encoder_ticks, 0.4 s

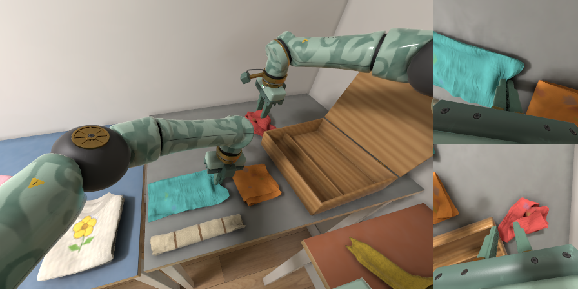R joints 117 39 -118 74 -101 82 -82, 633 -305 146, 17 0 -99, 99 -1 17, 30. L joints 97 -20 -113 55 127 -98 107, 471 -101 19, 0 21 -98, 4 -98 -21, 3. Torso joints 267. Base. Head -14 46. Camera 174 -20 503, 68 -17 -72, -25 -97 0
3381,2494,704,2885,900,2975,1112,30,3150,1820,760,2673,3492,929,3266,3,267,0,0,2048,1884,2568

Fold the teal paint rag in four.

3381,2494,704,2884,901,2976,1111,30,3192,1849,778,2732,3518,912,3291,0,267,0,0,2048,1886,2569
